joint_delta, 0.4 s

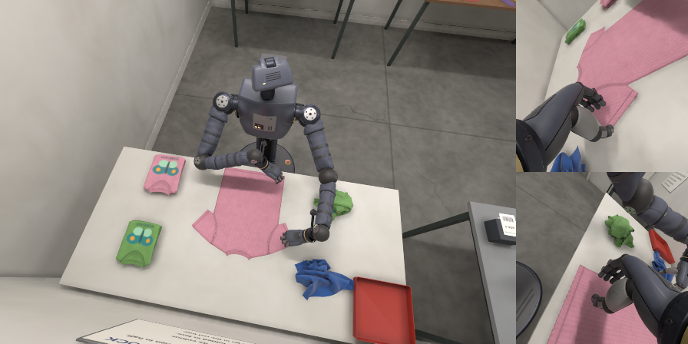R joints 60 16 -69 123 62 -79 14, 335 93 81, 0 -1 -100, 13 99 -1, 38, tips 15 23 124, 21 75 125, 4 76 125, -12 76 122, -28 77 109. L joints 63 28 -36 54 81 -90 -67, 648 236 49, 0 0 -100, -18 98 0, 42, tips 15 -17 125, 21 -74 126, 4 -75 126, -12 -75 122, -28 -77 109. Torso joints 587. Base. Camera 881 98 1298, -41 -7 -91, -18 98 1

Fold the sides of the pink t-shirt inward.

R481426448441478536450498t499498501i500498501m500498500r500497500l500498500 L496496499493497507494494t500496499i500502499m500502499r500501500l500502500 B500500500
